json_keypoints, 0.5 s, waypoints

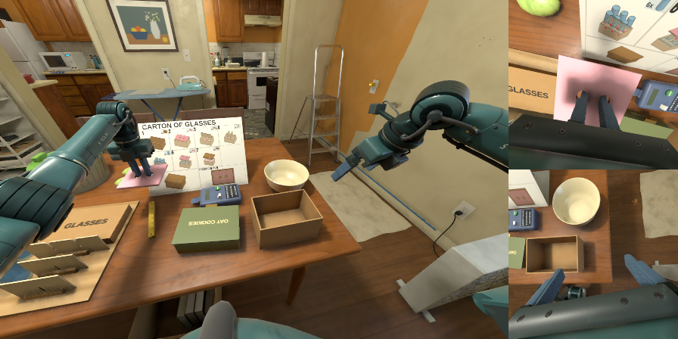R 431 -336 1008, 41 9 -91, 22 -97 0, 110. L 643 288 917, 0 0 -100, 0 -100 0, 20. Base. Head -9 36. Camera 116 -15 1273, 80 -13 -58, -16 -99 0
{"right": {"points": [381.8, -346.3, 1117.1, 416.6, -272.2, 1007.9, 445.5, -399.0, 1008.6]}, "left": {"points": [643.7, 288.1, 1037.5, 643.3, 267.6, 917.5, 643.2, 307.9, 917.4]}, "base": [0.0, 0.0, 0.000], "head": [-0.165, 0.623]}

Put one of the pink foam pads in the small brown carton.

{"right": {"points": [381.7, -345.8, 1117.4, 416.5, -271.8, 1008.1, 445.4, -398.5, 1008.9]}, "left": {"points": [643.7, 288.5, 1037.2, 643.3, 269.2, 917.3, 643.2, 306.9, 917.2]}, "base": [3.7, -29.3, 0.000]}
